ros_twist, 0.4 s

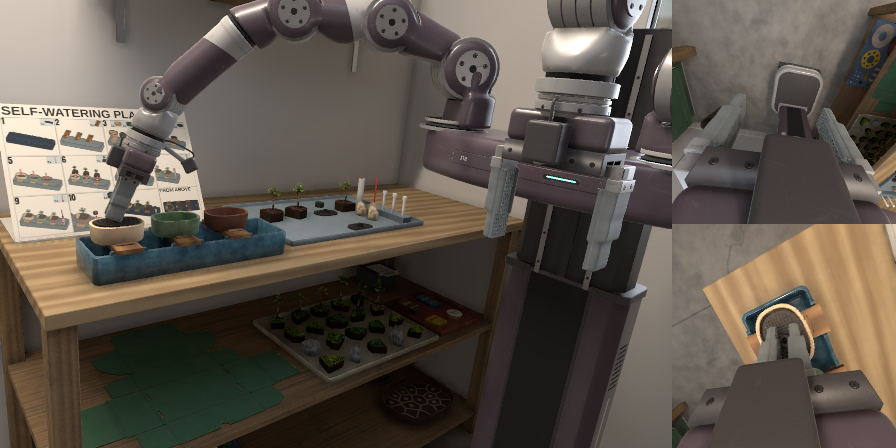R 566 -527 115, 36 -9 -93, -26 -97 -1, 15. L 379 167 251, 0 0 -100, 0 -100 0, 94. Base. Camera 850 383 380, -65 -71 -27, -76 65 10

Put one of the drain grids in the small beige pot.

right_twist: {linear: {x: 0.001, y: -0.001, z: -0.054}, angular: {x: 0.00, y: 0.00, z: 0.00}}
right_gripper: {position: 0.010}
left_twist: {linear: {x: 0.000, y: 0.000, z: 0.000}, angular: {x: 0.00, y: 0.00, z: 0.00}}
left_gripper: {position: 0.094}
cmd_vel: {linear: {x: 0.000, y: 0.000}, angular: {z: 0.000}}
